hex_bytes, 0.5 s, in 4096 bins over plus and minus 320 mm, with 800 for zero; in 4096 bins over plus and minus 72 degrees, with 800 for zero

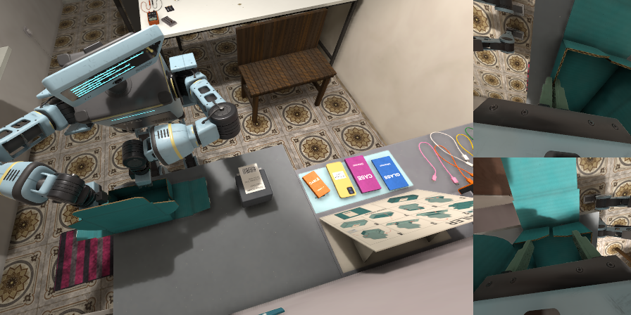R -510 784 234, 0 100 2, -30 -2 95, 77. L -379 799 340, -14 99 -6, 28 -2 -96, 3. Base. Camera 862, -4 87 49, 100 4 0

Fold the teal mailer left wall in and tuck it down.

80080280B8008008004BA87981D66F8137FB997C58800800800
